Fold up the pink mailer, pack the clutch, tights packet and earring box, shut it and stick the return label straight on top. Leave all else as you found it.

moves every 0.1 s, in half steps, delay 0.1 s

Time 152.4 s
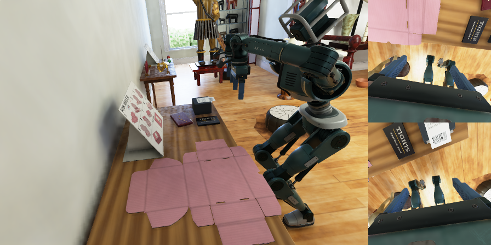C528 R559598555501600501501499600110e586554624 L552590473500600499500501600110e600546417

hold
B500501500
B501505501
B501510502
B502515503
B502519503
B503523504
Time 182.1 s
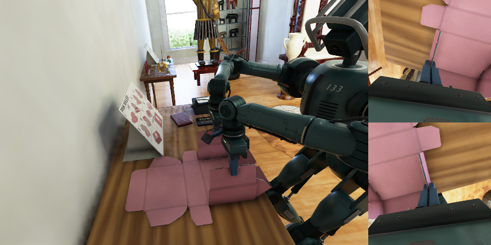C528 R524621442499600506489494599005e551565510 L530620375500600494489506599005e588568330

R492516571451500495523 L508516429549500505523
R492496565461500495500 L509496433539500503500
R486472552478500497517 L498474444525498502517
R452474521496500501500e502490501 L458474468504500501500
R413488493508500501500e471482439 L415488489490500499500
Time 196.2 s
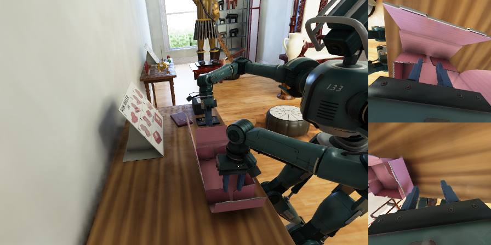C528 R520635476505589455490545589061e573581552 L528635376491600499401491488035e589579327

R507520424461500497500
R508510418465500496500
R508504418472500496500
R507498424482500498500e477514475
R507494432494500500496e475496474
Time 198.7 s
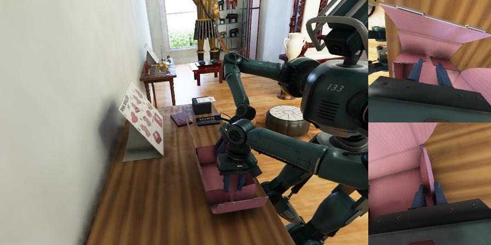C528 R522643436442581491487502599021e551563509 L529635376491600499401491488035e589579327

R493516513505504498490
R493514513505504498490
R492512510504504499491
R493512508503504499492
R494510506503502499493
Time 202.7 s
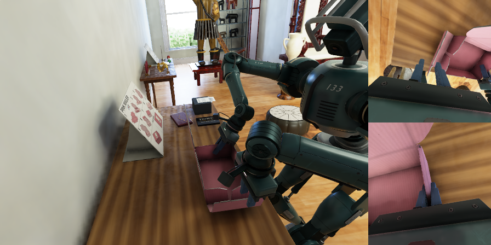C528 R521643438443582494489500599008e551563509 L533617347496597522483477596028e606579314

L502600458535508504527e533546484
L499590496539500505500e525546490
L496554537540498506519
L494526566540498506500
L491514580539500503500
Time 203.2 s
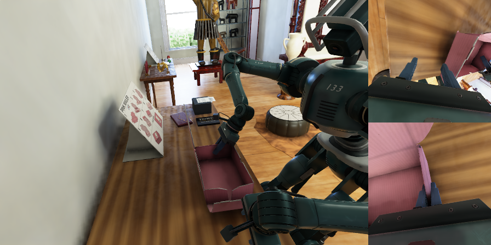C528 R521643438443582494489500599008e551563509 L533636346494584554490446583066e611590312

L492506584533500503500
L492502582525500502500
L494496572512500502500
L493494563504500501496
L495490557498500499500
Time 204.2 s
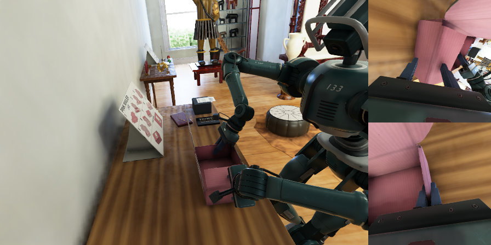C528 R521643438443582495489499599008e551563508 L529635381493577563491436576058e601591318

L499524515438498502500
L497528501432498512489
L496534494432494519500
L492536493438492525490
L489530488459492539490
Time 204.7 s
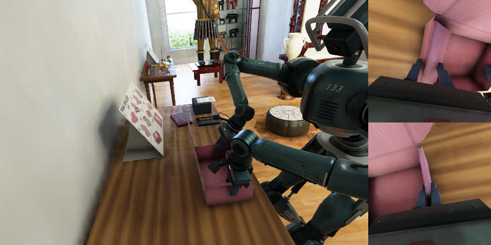C528 R521643438443582495489498599008e551562508 L528641382484598508490490599036e590581326

L491518488483496549490
L493516483495500551490
L497516484496500547490
L499510485496498528490
L501508485497498509491
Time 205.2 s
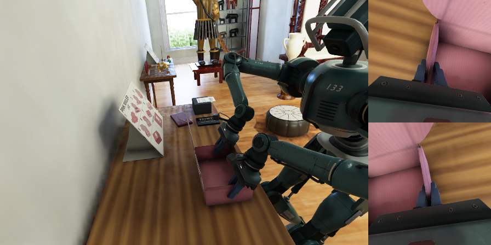C528 R521643438443582495489498599008e551563508 L526643379444583495489499599015e597584320

L500508489497498501493
L499506491498498499495
R499498502 L499500491498498499495e500494500
R501500504 L501496492e501488498
R500500506 L501496492e500492500
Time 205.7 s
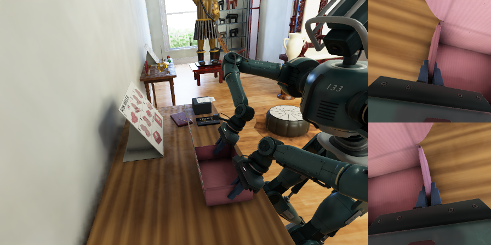C528 R521643438443582495489499599008e551563508 L527643378442582495489499599008e598583319

Le503498497
hold
L499502491
hold
R500504506498500499508 L498502493500500500508
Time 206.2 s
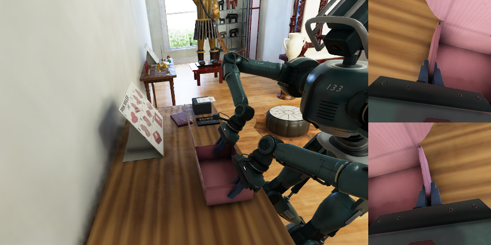C528 R521643438443582494489499599008e551563509 L527643378443582494489500599008e598583320

R499518504 L499512496
R499532502500500500508 L499524497
R499534502 L498526499500498500508
R501538503501500496508 L498532499
R502534501499500496500 L500530500501500496500
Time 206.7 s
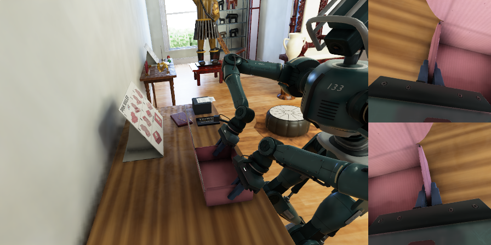C528 R521646438441581494489500599009e550565508 L526645378441581493489500599009e597585320

R500524500499500496510 L501524498501500496510
R500520500499500496509 L501522498502500494509
hold
hold
hold
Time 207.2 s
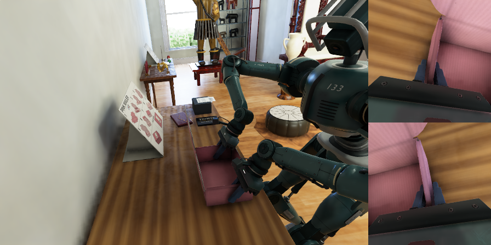C528 R522648438444582493488501599018e550566508 L527647379443582495489499599018e597585320

hold
R497528503503502503506 L497526497497498501506
R497540501 L497538497
R497548501 L497548497
R499554504 L497554497
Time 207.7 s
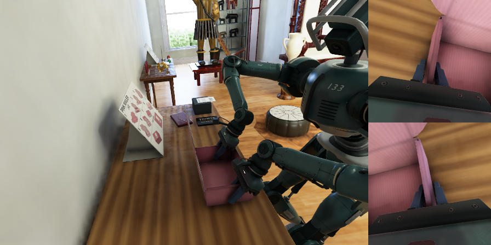C528 R522648438444582492488501599025e550567508 L527647379443582495489499599024e597586320

R497554503 L498554495
R497548503 L498546495
R492506499500500500500 L492506497500500500500
hold
hold
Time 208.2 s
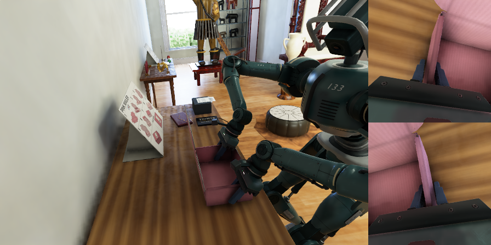C528 R521649437448585490487504599025e550567510 L527648379447585497490497600024e597585320

hold
hold
hold
R502506505506502508500 L498506493495496507500
R506496508509504510500 L501496490494494506500
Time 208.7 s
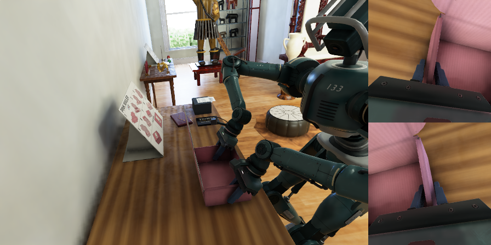C528 R521648437446583491488503599025e550566509 L526647379444583496490498599024e597585320

R514468509508504494500 L509466493497496490500
R521434507506502477500 L518434498500498475500
R528418505503500467500 L525416500501500466500
R530424504503500467500 L527422501503500467500
R518454502503500478500 L517452500501500479500
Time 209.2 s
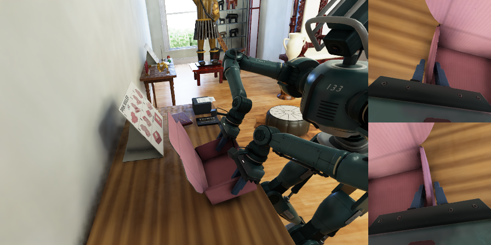C528 R526633439459591496489499599025e554556512 L530633379460592495488501599025e596575321

R506486502 L507484498
L501500498501500498500
hold
hold
hold
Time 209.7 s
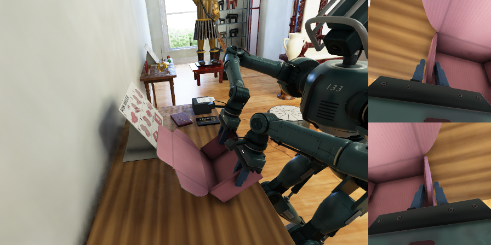C528 R527630439466594498489499599025e554556512 L532629379466594496488500599025e596574321

hold
R500502500500500500475 L501500498498500499475
hold
hold
hold
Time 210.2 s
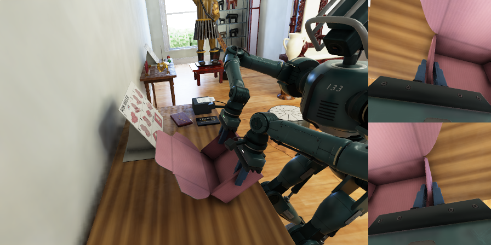C528 R527630439466594497489499599009e554556512 L532629379466594496489500599009e596574321

R502500501
hold
hold
hold
hold
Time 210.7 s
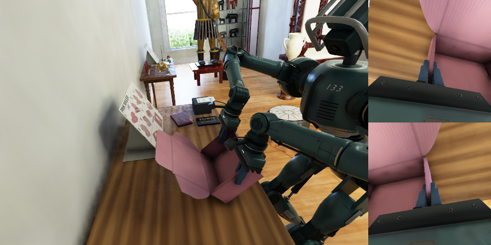C528 R527630439466594497489499599008e554556513 L532629379466594496490500599008e596574321

R506500502500498506500 L503502499497496508500
R509500505498498512500 L506502500497496514500
R507504509497498520500 L505506504497496522500
R504508514496500528500 L501510509496496530500
R498510518495500532500 L493512513497496533500
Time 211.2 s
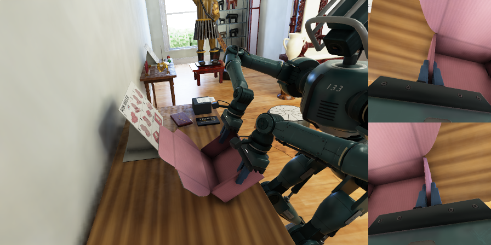C528 R528631440454589496489499599008e554555514 L533629380455589495490501599008e598576319

R492510523497500533500 L488514517496496535500
R487516525497498533500e497510508 L483518517496496535500
R485518524497498533500 L481520517496496535500
R486520523497500533500 L482522515494496534500
R489522519496500530500 L485522512495496532500
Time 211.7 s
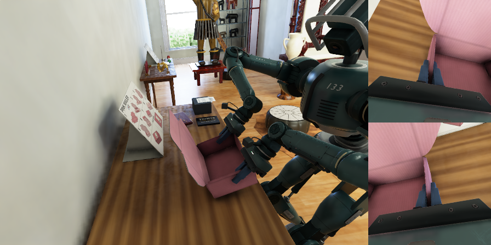C528 R525635446429570493489499599008e553560514 L530633386429570493490500599008e595583321

R495520515498498525500 L491520507497496527500
R500516511497500520500 L497518509499496521500e476486519
R502514507498500516500 L500518517500498517500e449416548
R502512505497498514500 L506520532502500513500e424360596
R504512499499498510500 L505514510499498510500e429332643
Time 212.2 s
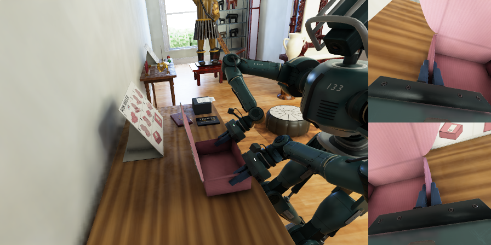C528 R524640450415552491489499599008e551567513 L529639390415552492490499599008e585570333

R505508491498500506500 L499504485495496507500e460368620
L496500482e487440561
Le495486520
hold
L498500493499494502508
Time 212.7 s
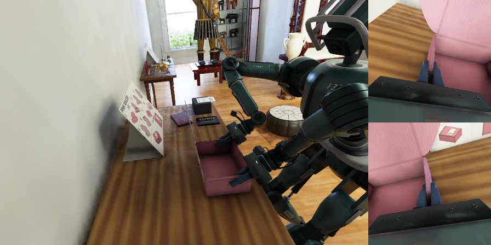C528 R524640448413549491489500599008e550569511 L529639389414550492490500600008e580552348

L496502494501496492500e506498489
L489502494500496477500e519494471
L487506493501496462508e525494464
L486514493503496456508e521496471
R504502501 L483518494503496461508e510502482
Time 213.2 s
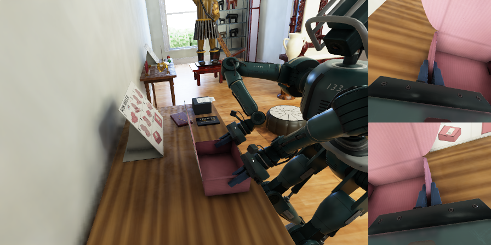C528 R524640449413549493492499600008e550569510 L527640389427568493491500600010e585552341

L484522492501494466500e501508492
L486526493500494475508e492518497
L488528492500496483500e490522499
L492532493500496489508e490528499
L494534492e487534500
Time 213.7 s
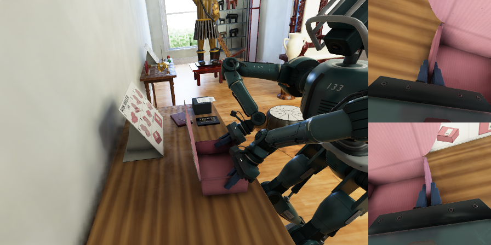C528 R524640449413549494493499600008e550569510 L525644389441581495491499600011e585555338

L498528493497496497500e490528499
Le492514504
hold
hold
R503502499499492497508
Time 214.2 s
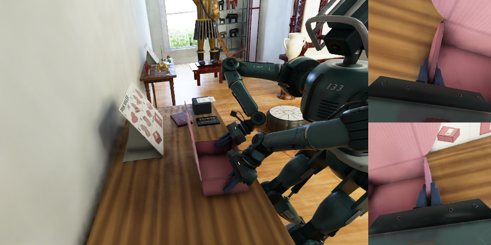C528 R524640449413549493492499600008e550569510 L524646389442581495490499600010e584558338

R501502498500494483500
R494504498501494466500
R490508499502496458508
R488514498502496458500
R488520498502498463500
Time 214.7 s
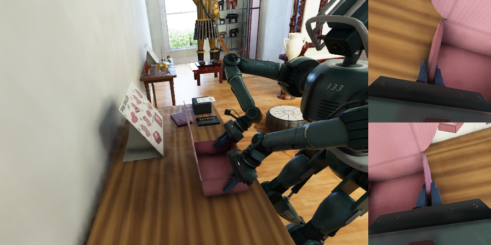C528 R523641448427568493490500599009e553563516 L524646388443582494489500599010e584558338

R488524498502500469500
R488528498501500479500 L499512497498500499508
R492530499500500487500
R494530500501500492500
R496532501
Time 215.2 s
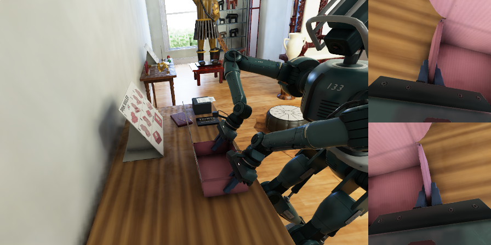C528 R521646448442581494489500599009e553563516 L524647388443582494489500599009e584558338

R497532501 L499520497e494522498
R497534501 L499528497e494532494
R497540501 L501536498e494536494
R497542501e493520489 L501540498e493538495
R496542501 L498540499
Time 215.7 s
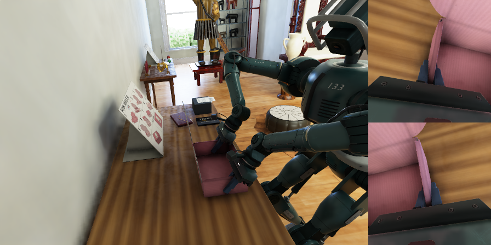C528 R521648448444582494489500599010e552563516 L524647388443582494489500599009e584561336

R496540501 L498538499
hold
hold
hold
hold
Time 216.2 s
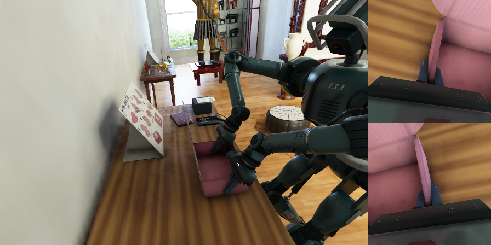C528 R521649448445583494489500599009e552563516 L524647388444583493489500599009e584562336

hold
hold
hold
hold
hold
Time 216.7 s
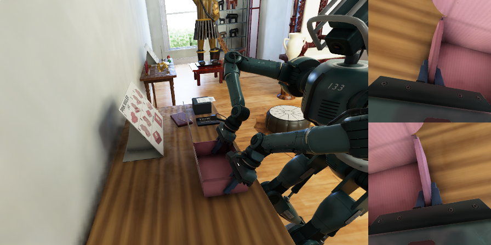C528 R521649448445583494489500599009e552563516 L524647388444583493489500599009e584562336

hold
hold
hold
hold
hold
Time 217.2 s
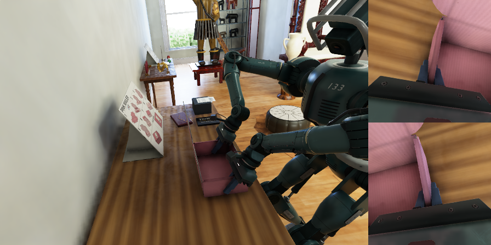C528 R521649448445583494490500599009e552563515 L524648388444583493489500599009e584562336

hold
hold
hold
hold
hold
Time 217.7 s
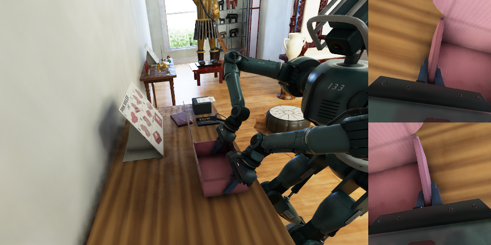C528 R521649448445583494490500599010e552563515 L525648388444583493489500599010e584562336

hold
hold
hold
hold
hold
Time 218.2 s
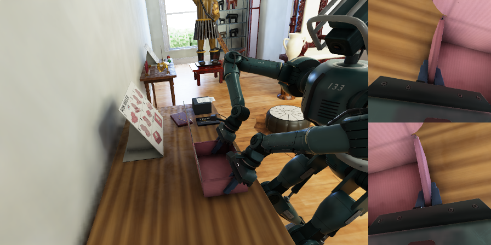C528 R521649448445583494490500599010e552563515 L525648388444583493489500599010e584562336

hold
hold
hold
hold
hold
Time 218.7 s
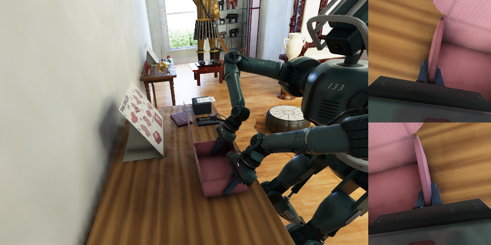C528 R521649448445583494490500599010e552563515 L525648388444583493489500599010e584562336

hold
R494540500 L498538499
R494544500 L498544499e494540494
R494548500 L498546499e495548490
R494550500 L498550499e494546492
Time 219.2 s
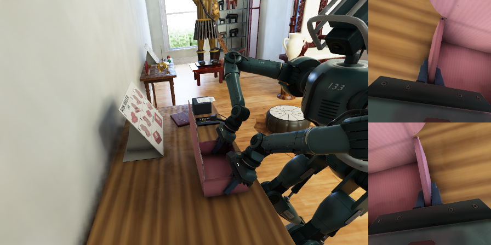C528 R521649448445583494489500599010e552564515 L525648388445583493489500599010e584564335

R493550502
hold
hold
R492508499501500498500 L492508499501500498500
hold
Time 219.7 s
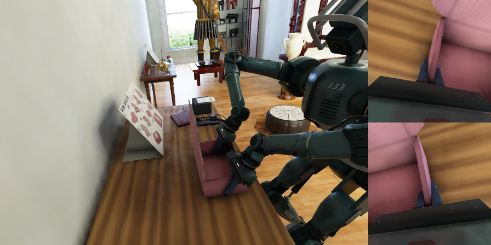C528 R521649448448585495489500599010e553563516 L525648388447585494489500599010e585564335

hold
R500508500 L502508501
hold
R500508500499500502490 L502508501499500502490
R500504500 L502506501
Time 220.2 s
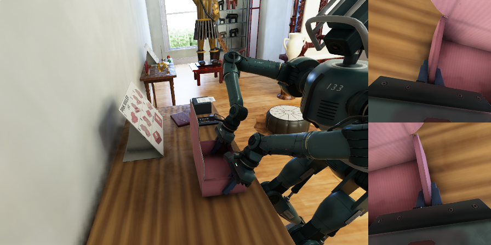C528 R520649448447585494489500599010e553563516 L524648388446584494489500599010e585564334

R500504500501500503517 L502504501499500502517
hold
R500504500
hold
hold
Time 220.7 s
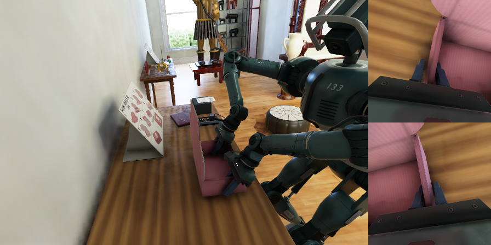C528 R520649448447584494489500599026e553563516 L524647388445583494489500599026e585564334

hold
R502498501499500504500 L503500503499500502500
R504484499499500510500 L509486503498500506500
R506462500501502503500 L514464503499500497500
R510442501502502484500 L515444501502500482500
R515432501502500469500 L515434501503500467500
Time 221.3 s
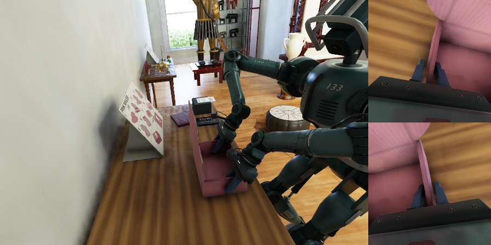C528 R521643448446584495490500599026e555558518 L526641388447584494489501599026e587559333

R516430502504498463500 L516430503504500463500
R513446498502498471500 L515444505504502472500
R507476498500500487500 L508476503
L501498503501500496500
hold
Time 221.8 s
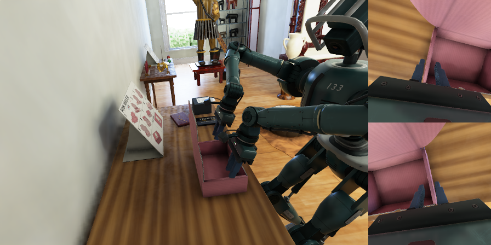C528 R524629448466594496489500599026e558552520 L529628389467594496489500599026e590553334

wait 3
R500502500
L500502500
R500502500
hold
hold
R491454482491518495540 L537498473505476493500e521488482
R482404462484534490540 L574494445508450488500
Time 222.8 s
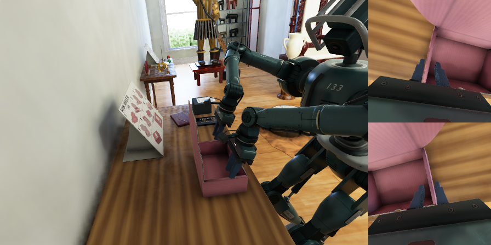C528 R524629448467594496491501600026e558551519 L530629388468595496487500599026e591552332

R479384452483538488540e507458467 L586490437511442487500
R476388453483540488540 L585492439512442485500
R474390453481540489540 L584492441510442482500
R473394450480542491540 L587492439510442482500
R469398445477548494540 L587492439510444484500
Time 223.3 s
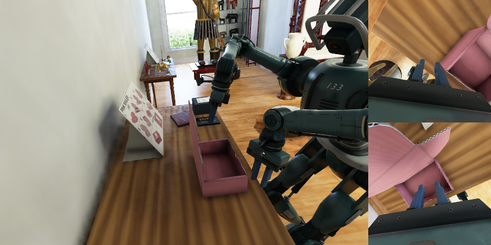C528 R517598435474596491530517594035e559541509 L553626372484599493437495577026e609552318

R465404437472554496540 L586492441512442485500
R460410433469556498540e510474434 L586492443512442485500e593548452
R461418436471554498540 L580492445510446484500
R476448460483534500540 L550494465506466489500
R491484488494510500534
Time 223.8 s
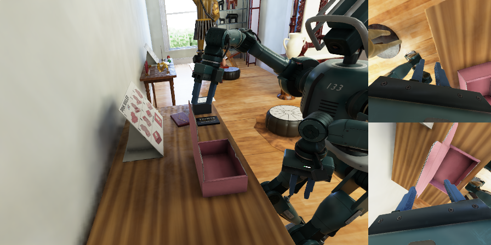C528 R507573417470594481572535560085e562535492 L576624356500600500406500535026e632563307

hold
R499502504499500502500
hold
R500500500
hold
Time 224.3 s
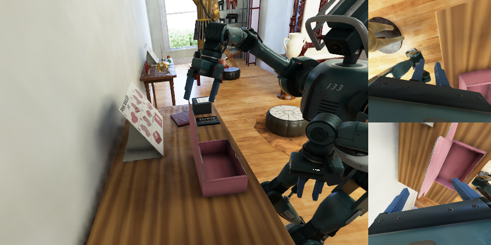C528 R507572418470593480572536560110e562535493 L576624356501600500406501534026e632563307

hold
hold
L501498498
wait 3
B500499499
B501496498
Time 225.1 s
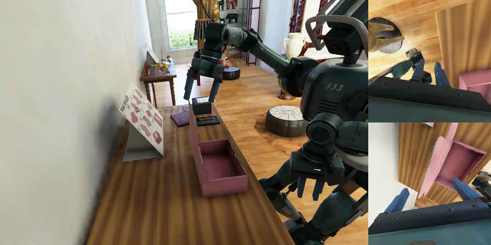C528 R507573418470593480572536560110e562535493 L576624356501600500406500534026e632563307

B503492495
B504488493
B505484490
B506480488
B507476486
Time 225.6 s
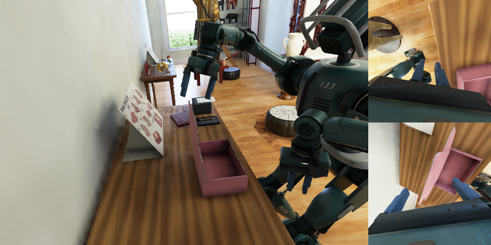C528 R503573429469593481574536557110e560535502 L570624365500600500407500537026e624563314

B508473484
B508470482
B509468480
B510466479
B510464479
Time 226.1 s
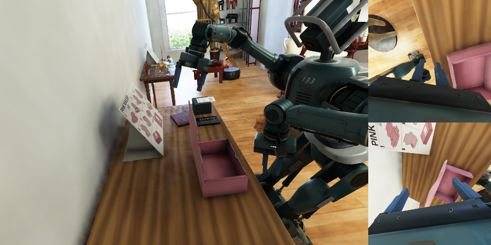C528 R495573455468593483577536552110e557535524 L557624387501600500410501544026e608563332

B510463478
B511463478
B511463478
B510463478
L500500500 B510464478
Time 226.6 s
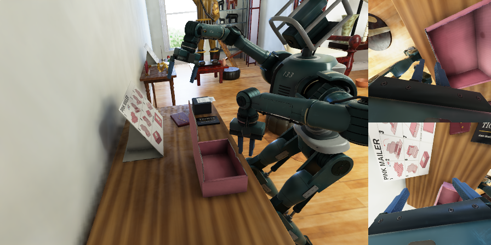C528 R488573488467593486582536545110e556535551 L544624414501600500414501551026e590563356

B510465479
B510467480
B509469481
B508472483
B507475485
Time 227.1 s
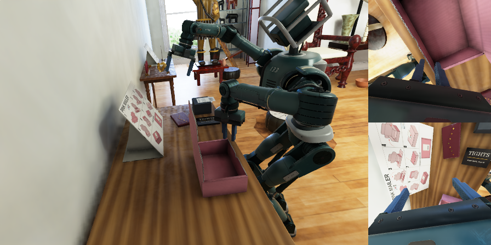C528 R484573517466593489585536539110e557535575 L535624439501600500418501558026e576563377

B506479487
B505482489
B504486492
B503490494
B502494496
